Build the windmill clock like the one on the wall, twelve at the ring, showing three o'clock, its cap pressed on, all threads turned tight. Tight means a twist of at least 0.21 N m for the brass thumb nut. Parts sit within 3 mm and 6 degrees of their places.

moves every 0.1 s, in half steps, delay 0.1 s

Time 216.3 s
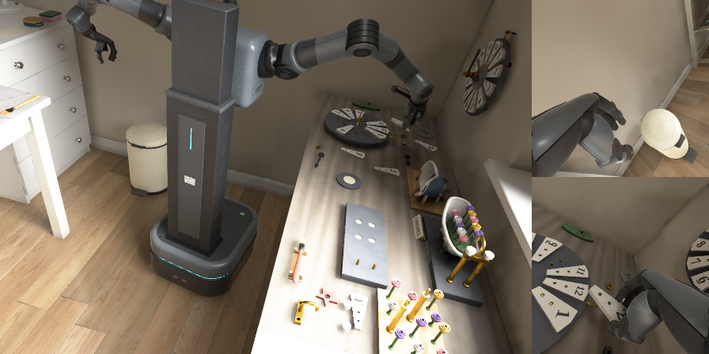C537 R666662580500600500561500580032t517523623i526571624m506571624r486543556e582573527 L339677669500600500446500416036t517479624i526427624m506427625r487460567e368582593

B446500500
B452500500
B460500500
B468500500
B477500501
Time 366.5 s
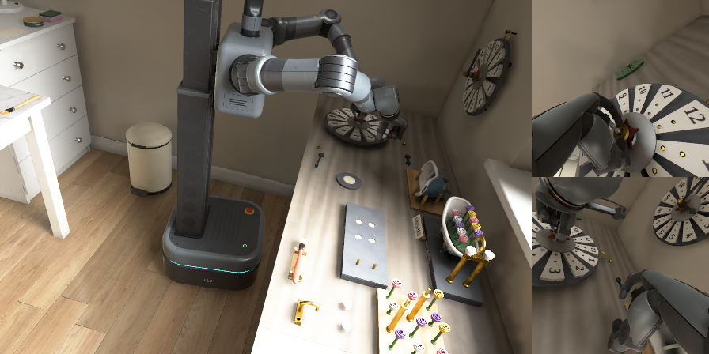C537 R635663544500600500585500553021t517520608i526572609m506544575r487540567e557581469 L627677610500600500497500400010t517473607i525437609m506456567r487460559e579596654

L501502504500570500500m500500497r500499498e477482536
L503502505500594500500
L503502505500604498500
L505502505500608498500m500499499r500499499e444488571
L505502505502608500500
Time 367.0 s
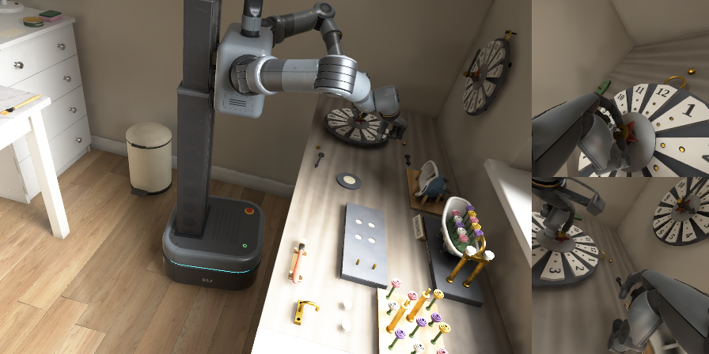C537 R635662544500600500585500553021t517520608i526572609m506544575r487540567e557582469 L627677610500600500436500423010t517473608i525437609m506456564r487458557e572592664

L505502503502608500500
L505502503500608500500e435496559
L505502503498606500500
L505502503498600500500
L504502501500592500500e480476506
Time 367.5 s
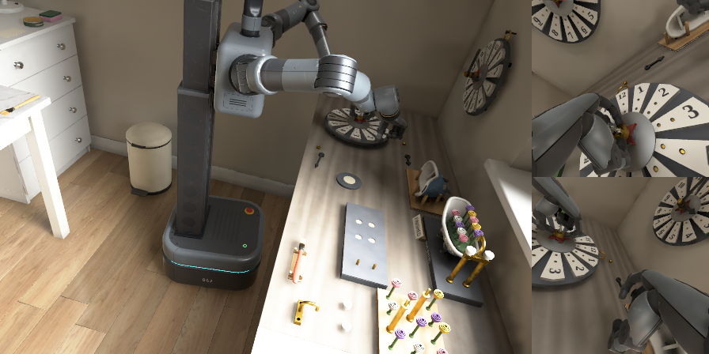C537 R635662544500600500585500553021t517520608i526572609m506544575r487540567e557581469 L628677610499600501401499513010t517473608i525437609m506455563r486457556e556590680

L504502501500578500500
L504500501498564500500e509466480
L503500503499550498500e510480484
L503500503500540498500e510502494
L504500501502540500500
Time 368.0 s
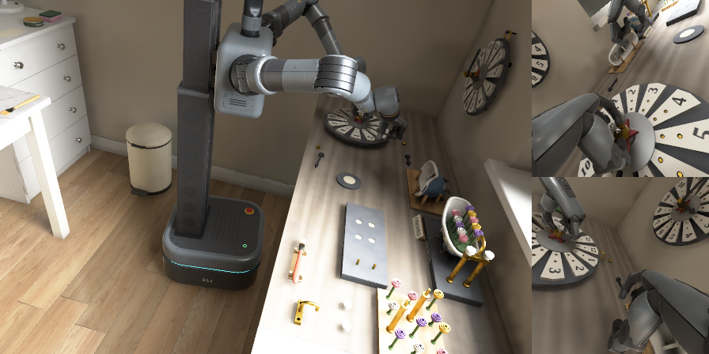C537 R635663544500600500585500553021t517520608i526572609m506544575r487540567e557581469 L629677610501600500434500575010t517473608i525437609m506455563r486457556e555584678

L502500500501546502500
L502500500500558502500
L502500499500570502500
L500500498500586502500
L501500496500598502500e552544461
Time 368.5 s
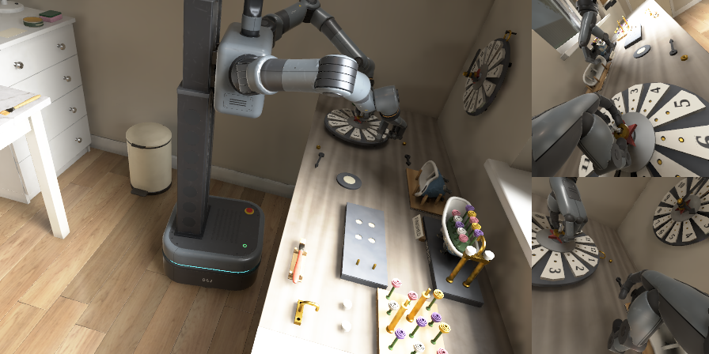C537 R635663544500600500585500553021t517520608i526572609m506544575r487540567e557581469 L629677609500600501475499597010t517473608i525437609m506455563r486457556e559592678

L499500496500604502500
L499498496500606500500
L497500497500608500500e561532426
L497500497502608500500
L497498497502608500500e548512419
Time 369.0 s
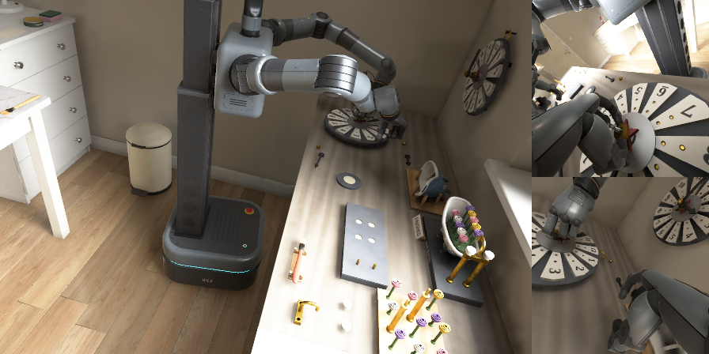C537 R635663544500600500585500553021t517520608i526572609m506544575r487540567e557582469 L629677608501600499573500569010t517473608i525437609m506455563r486457556e577604660

L497498497502608500500e539502423
L496500499502608500500
L496498499504608499500e518494451
L496498499504608499500
L498498501502602499500
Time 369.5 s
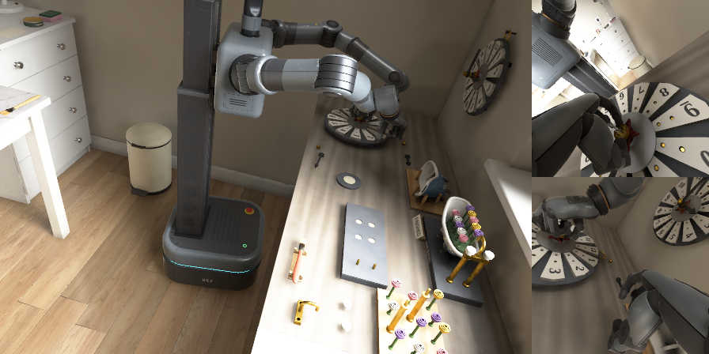C537 R635663544500600500585500553021t517520608i526572609m506544575r487540567e557581469 L628677608500600499599500485010t517473608i525437609m506455563r486457556e582604647

L498498501502580499500e501488496
L500498502502552499500
L500498500502526500500
hold
L500498498502502499500
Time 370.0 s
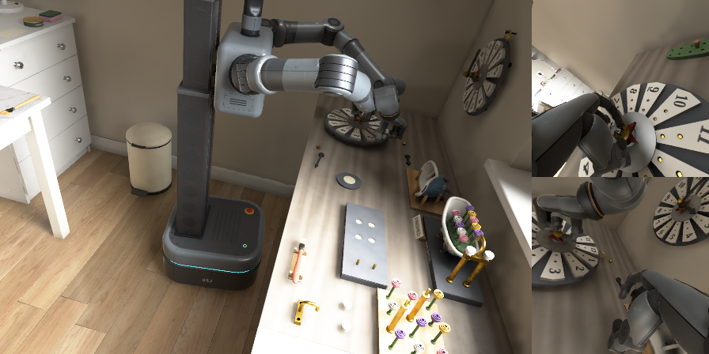C537 R635663544500600500585500553021t517520608i526572609m506544575r487540567e557581469 L627677609499600499571500430010t517473608i525437609m506455563r486457556e583602646

hold
Lt501496498i499506497
Lt500498499i500502499
L500496498500496500500t500501500i500499500
L500496498500482500500t500502500
L500496498500464500500t500503500i500499499
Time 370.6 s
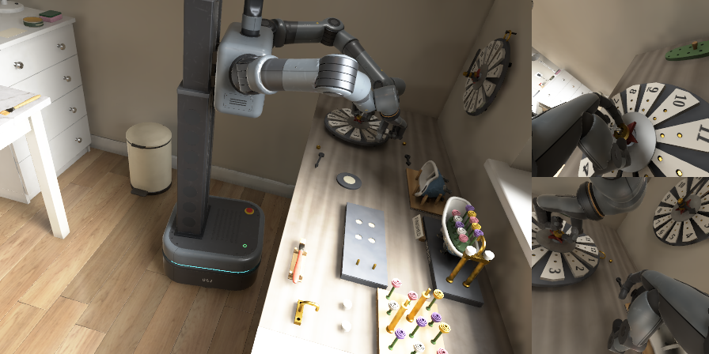C537 R635663544500600500585500553021t517520608i526572609m506544575r487540567e557581469 L627677608500600500571500430012t517473608i526435610m506455563r486457556e583602645

L502498499500434500500t500503500i500499499
L505498497500406500500t500505500i501494499m500501502r500501502e499508504
L504500499500396502500t500503500i500494500m500501505r500501505
L504500499500394500500m500500506r500502507e486498534
L503500503500394500500i500499500m500500506r500502506
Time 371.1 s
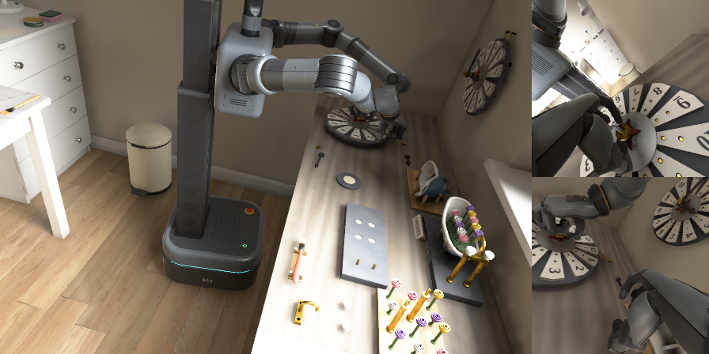C537 R635663544500600500585500553021t517520608i526572609m506544575r487540567e557581469 L628676607500600500599500489019t517479608i526429609m506456566r487458558e582604647

L503498503498394500500i500501500m500500506r500501505e473492563
L503500503498392500500m500501505
L505500505498392500500r500500502e453480577
L504498507498392500500
L503498507498394500500r500500501e438462570
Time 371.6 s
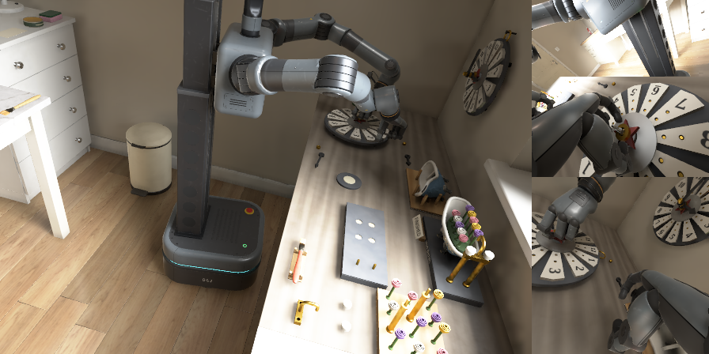C537 R635663544500600500585500553021t517520608i526572609m506544575r487540567e557581469 L629677608500600501561499579019t517479608i526429609m506456574r487460566e574601663

L501500506498396500500
L499500506499398498500
L499502506500408498500e450450529
L497500503499422498500
L498500501499438498500e479444495
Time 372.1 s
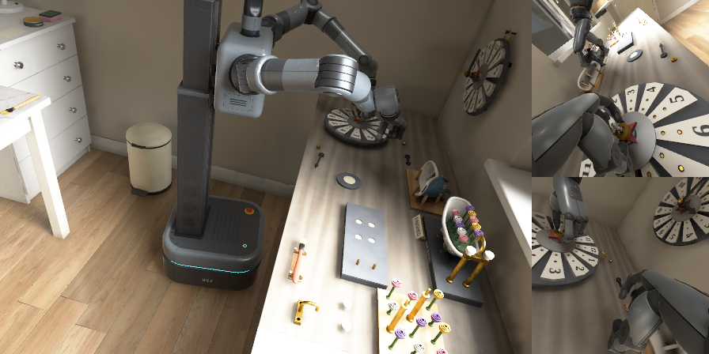C537 R635663544500600500585500553021t517520608i526572609m506544575r487540567e557581469 L630677610499600501471499596019t517479608i526429609m506457575r487460567e559590677

L498500501500450498500
L498500501500458500500e493464488
L496500499498462500500e488500509
L496502501498456500500e482538531
L497502503500448500500
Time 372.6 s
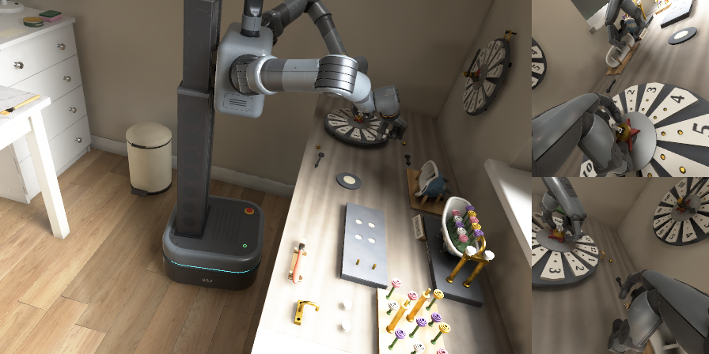C537 R635663544500600500585500553021t517520608i526572609m506544575r487540567e557581469 L629677610500600501430499571019t517479608i526429609m506457575r487460567e555580676

L499500506500432498500
L500498502499418498500
L498498500499406498500
L496498499498396500500e544508469
L497498497498392500500
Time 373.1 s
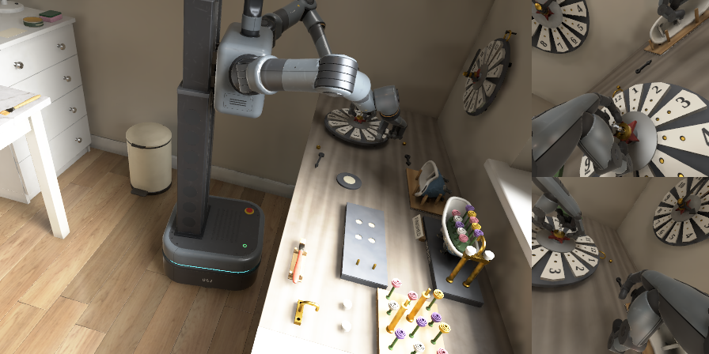C537 R635662544500600500585500553021t517520608i526572609m506544575r487540567e557581469 L628677611500600500400500501019t517479608i526429609m506457575r487460567e558591679

L495500497500392500500
L495500497500392500500e566500429
L495500495501392502500
L496500493501394502500e556504421
L493502494500396502500e547506425
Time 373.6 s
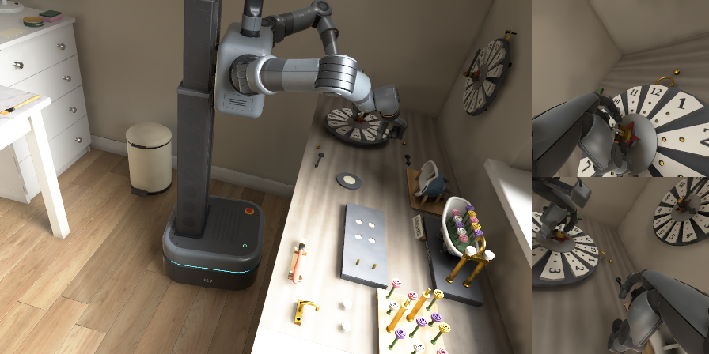C537 R635663544500600500585500553021t517520608i526572609m506544575r487540567e557581469 L628676611501600499438500421019t517479608i526429609m506457575r487460567e572592664

L495498495500416502500e532506444
L497500495501442504500
L499500498500470502500
L499500498500490500500
hold
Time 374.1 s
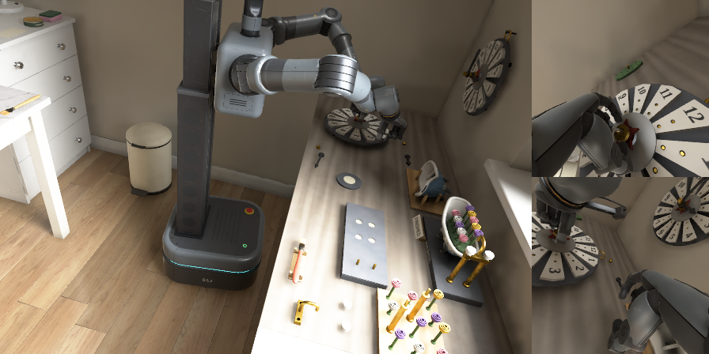C537 R635663544500600500585500553021t517520608i526572609m506544575r487540567e557581469 L627677610500600500499500400019t517479608i526429609m506457575r487460567e579594652

hold
Lt500498500i500502500
Lt500495500i499505500
hold
Li499505500
Lt500498500i499505500
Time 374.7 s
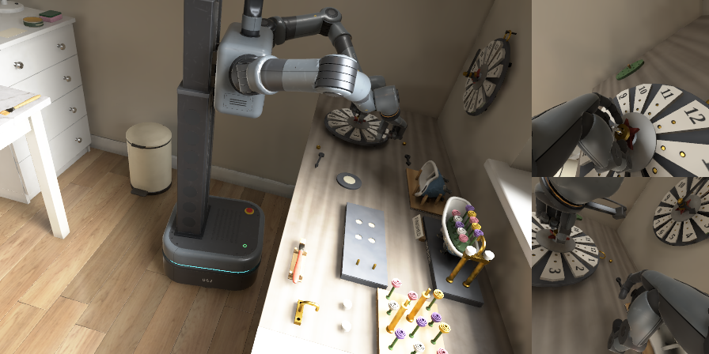C537 R635663544500600500585500553021t517520608i526572609m506544575r487540567e557581469 L627677610500600500500500400013t517474608i526434609m506457575r487460567e579594652

Li499505500
Lt500501499i500502499
Lt501498498i500504497m500500497r500500498
Lt501494497i500506496r500500497
L500502500t501494498m500500497r500500497
Lt500493498i499508497m500500497r500500497
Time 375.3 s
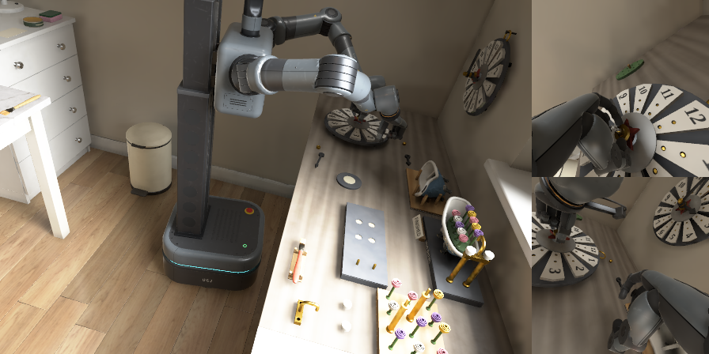C537 R635663544500600500585500553021t517520608i526572609m506544575r487540567e557581469 L627677610500600500500500400010t517473607i525436609m506457572r487460564e579594652

L500502500m500500497r500500497
L500504500m500500497r500500497
L500504500500514502500t501494498m500500497r500500497
L500504502500532502500
L501504504500562500500m500500497r500499497
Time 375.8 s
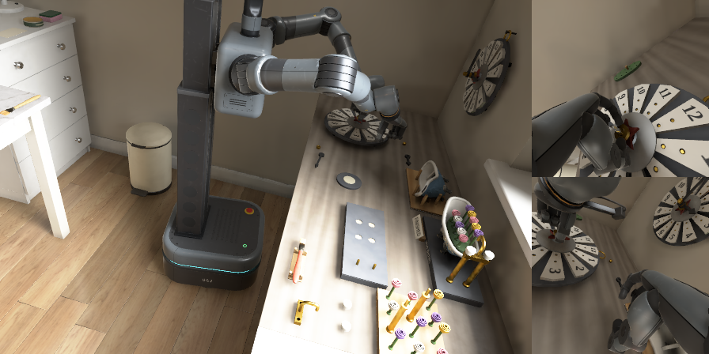C537 R635662544500600500585500553021t517520608i526572609m506544575r487540567e557581469 L627677610500600500493500400009t517472607i526436609m506456567r487460560e579594652

L503504505500590498500e467482552
L503504505500604500500
L505504505500608500500m500499498r500499499e446484572
L505504505500608500500
L505504505502608499500
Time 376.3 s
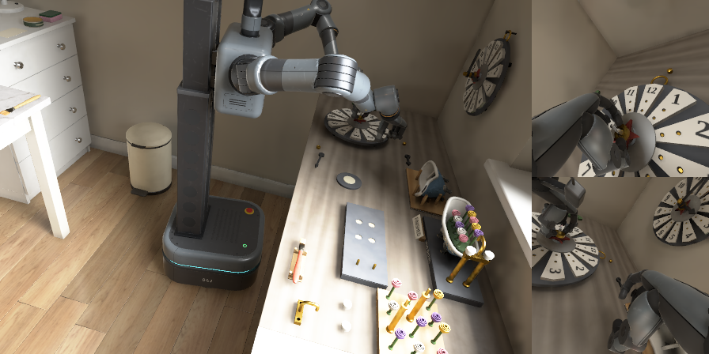C537 R635662544500600500585500553021t517520608i526572609m506544575r487540567e557581469 L628677610500600499419500441010t517472607i525436609m506456564r487458557e569590666

L505504503502608499500e436500561
L505504503500608500500
L506504501500604500500
L504504501500596500500e475480511
L504504501500580500500e493476496
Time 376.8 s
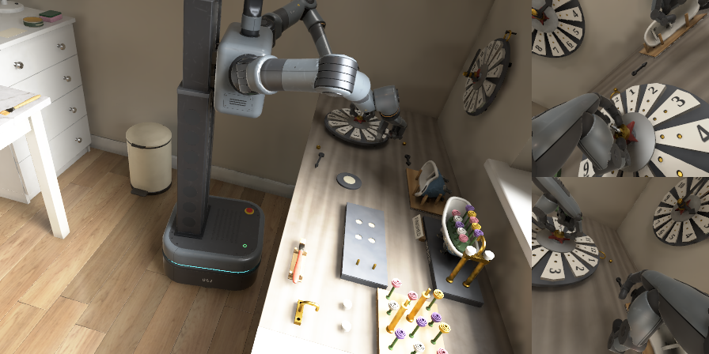C537 R635662544500600500585500553021t517520608i526572609m506544575r487540567e557581469 L628677610499600500406499535010t517472607i525436609m506455563r487458557e554589681

L504504501500566500500
L504502501500552500500e511470480
L504502501500542498500e511488486
L503502503500538498500
L504502501500542500500
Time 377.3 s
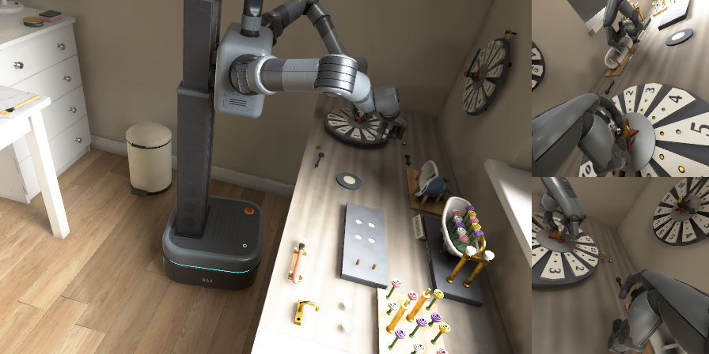C537 R635662544500600500585500553021t517520608i526572609m506544575r487540567e557581469 L629677610500600500437500577010t517472607i525436609m506455563r487458557e555583678

L502502500502552500500
L502502499500564500500
L500502498500578502500
L501502496500592502500e548548470
L499502496500602500500
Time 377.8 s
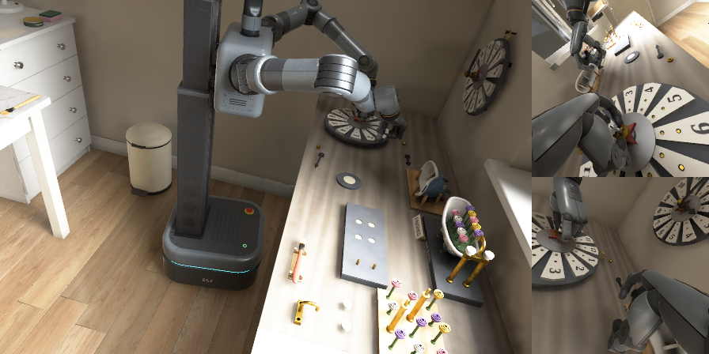C537 R635662544500600500585500553021t517520608i526572609m506544575r487540567e557581469 L629677609500600501491499600010t517472607i526436609m506455563r487458557e560593677

L499502496498608500500
L497502495500608502500e562534428
L497502497500608500500
L497500497500610500500e547518421
L495500497502608500500
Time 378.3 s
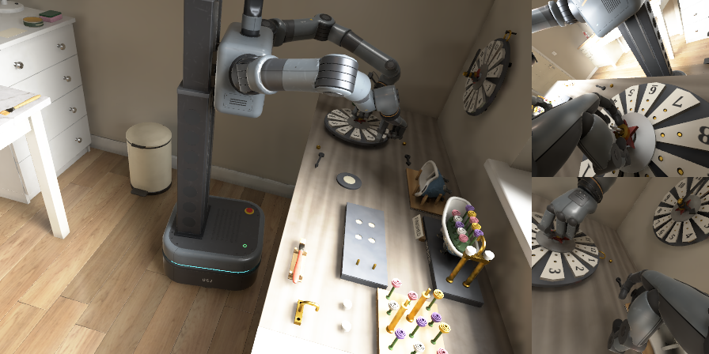C537 R635663544500600500585500553021t517520608i526572609m506544575r487540567e557581469 L629677608501600500579500562010t517472607i525436609m506455563r487458557e576603661

L494502499502608500500e531498429
L496500499500608500500
L496500501500610500500
L496500501502608499500e507494479
L498500501502594499500
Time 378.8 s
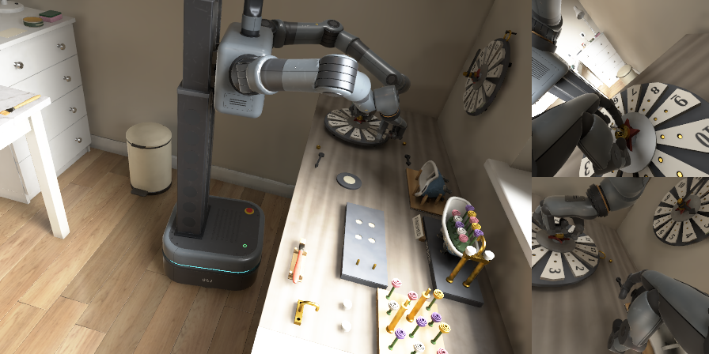C537 R635663544500600500585500553021t517520608i526572609m506544575r487540567e557581469 L628677608500600499594500466010t517472607i525436609m506455563r487458557e583604646

L498500501502566500500
L500500500500540500500e500492500
L500500500
L500500500500504500500
Lt500495499i499509495r500499500
